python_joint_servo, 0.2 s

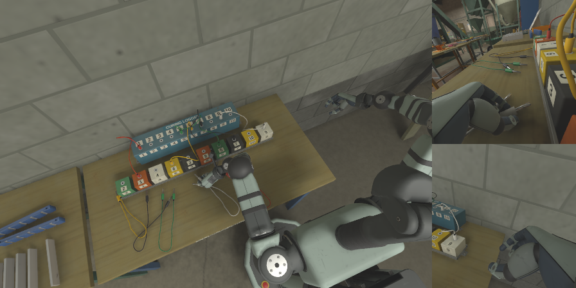R joints 159 17 -34 109 -45 -16 6, 506 -306 1074, 7 57 -82, 99 -14 -1, 15, tips 13 20 104, 12 59 106, 6 36 62, -8 34 55. L joints 103 -4 16 82 69 -12 125, 517 327 812, 48 37 -79, 60 -80 -1, 7, tips 14 -24 105, 13 -51 105, 5 -37 59, -8 -34 53. Torso joints 704. Base. Camera 116 325 1915, 45 -12 -89, -37 -93 -6
right.servo_j([2.779, 0.304, -0.602, 1.899, -0.785, -0.272, 0.100])
right.gripper.move(0.015)
right.move_thumb(0.013, 0.020, 0.104)
right.move_index(0.012, 0.059, 0.106)
right.move_middle(0.006, 0.036, 0.062)
right.move_ring(-0.008, 0.034, 0.055)
left.servo_j([1.801, -0.063, 0.283, 1.438, 1.197, -0.218, 2.188])
left.gripper.move(0.007)
left.move_thumb(0.014, -0.024, 0.105)
left.move_index(0.013, -0.051, 0.105)
left.move_middle(0.005, -0.037, 0.059)
left.move_ring(-0.008, -0.034, 0.053)
torso.move(0.704)
base.move(0.000, 0.000, 0.000)

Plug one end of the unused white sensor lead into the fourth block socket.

right.servo_j([2.780, 0.304, -0.603, 1.900, -0.785, -0.272, 0.099])
right.move_thumb(0.013, 0.019, 0.105)
right.move_index(0.012, 0.059, 0.105)
left.servo_j([1.796, -0.059, 0.292, 1.363, 1.220, -0.339, 2.139])
left.gripper.move(0.004)
left.move_thumb(0.013, -0.030, 0.105)
left.move_index(0.014, -0.047, 0.105)
left.move_middle(0.005, -0.036, 0.062)
left.move_ring(-0.008, -0.034, 0.055)
